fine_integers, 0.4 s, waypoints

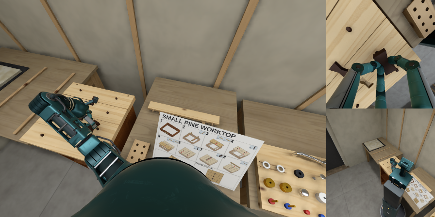R 450 338 165, -9 -12 -99, -99 9 8, 11, tips 0 -8 152, 24 14 153, -5 3 152. Base. Camera 100 -6 764, 58 -3 -82, -6 -100 0
45017,33807,16465,20264,-22018,498,1091,0,-824,15203,2376,1371,15271,-484,279,15248,0,0,0

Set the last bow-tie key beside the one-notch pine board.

45028,34007,16265,20243,-21993,502,1,0,-52,14828,1141,667,14829,691,-348,14539,4795,230,1060
